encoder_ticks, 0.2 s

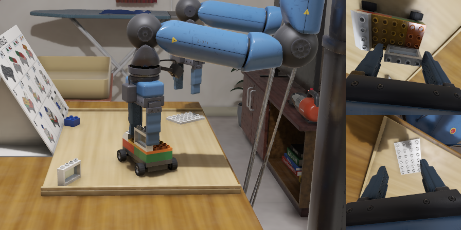R joints 1 -26 124 0 -98 -38, 273 -219 104, 0 0 -100, -60 80 0, 62. L joints 0 -4 105 0 -101 24, 410 214 100, 0 0 -100, -40 91 0, 74. Torso joints 799. Base. Camera 450 1410 482, -8 -96 -27, -100 8 2
2059,1752,3457,2047,932,1615,62,2044,2004,3241,2047,897,2323,74,799,0,0,2048

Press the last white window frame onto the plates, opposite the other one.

2059,1753,3456,2047,932,1616,62,2045,2007,3262,2047,873,2320,74,799,0,0,2048
